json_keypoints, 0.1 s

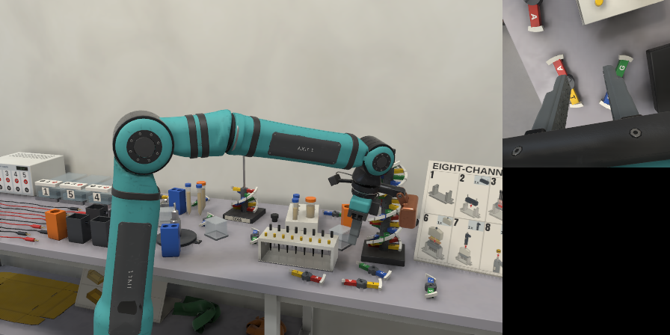R 554 -348 118, 0 17 -99, 97 24 4, 36. Base. Camera -494 -777 590, 78 57 -25, 58 -81 -1
{"arm": {"points": [554.2, -368.0, 236.2, 526.8, -354.6, 116.8, 581.4, -341.1, 119.0]}, "base": [0.0, 0.0, 0.000]}

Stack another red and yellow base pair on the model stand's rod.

{"arm": {"points": [542.1, -417.0, 198.0, 510.1, -409.3, 79.2, 563.0, -390.1, 79.5]}, "base": [0.1, 0.1, 0.000]}
